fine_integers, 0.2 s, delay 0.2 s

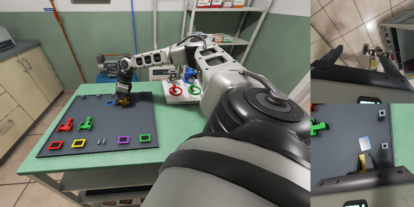R 538 -362 887, 30 32 -90, 72 -69 0, 15. L 421 358 1068, 0 0 -100, 0 -100 0, 110. Base. Head -55 40. Camera 89 -70 1284, 44 -63 -64, -82 -57 0
53816,-36232,88708,-26670,-11398,-6086,1527,42056,35827,106839,31405,-2,14,11000,0,0,0,-9585,6953

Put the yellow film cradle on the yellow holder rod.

53795,-36238,90754,-26678,-11393,-6086,26,42022,35847,106851,31404,-1,17,11000,-5,1,-1,-9581,6953
